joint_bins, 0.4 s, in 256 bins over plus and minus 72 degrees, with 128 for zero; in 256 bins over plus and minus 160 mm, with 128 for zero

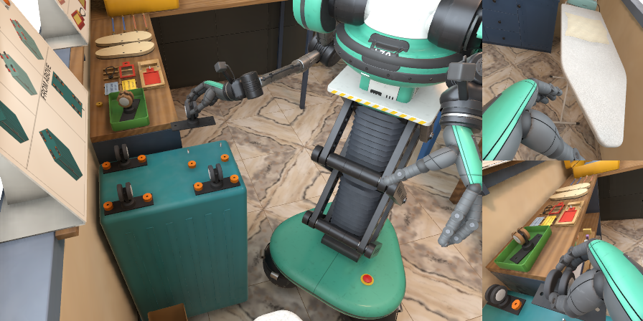R joints -37 4 18 135 -43 -75 140, 249 -498 877, 63 -47 -62, -60 -80 1, 33, tips 15 21 124, 23 71 126, 6 68 125, -10 43 56, -22 42 51. L joints 70 65 -57 135 -136 97 -34, 483 211 1110, 59 -40 -70, -36 -91 21, 96, tips 15 12 123, 21 -106 124, 4 -106 125, -13 -107 122, -28 -104 102. Torso joints 299. Base. Camera 944 232 1568, -58 -45 -68, -60 80 -2

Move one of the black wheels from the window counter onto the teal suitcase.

119 138 120 116 125 130 152 49 128 128 128 128 128 128 128 128 128 128 128 128 128 128 128 128 128 128 128 128 128 128 255 128 128 128 128 128 128 128 128 128 128 128 128 128 128 128 128 128 128 128
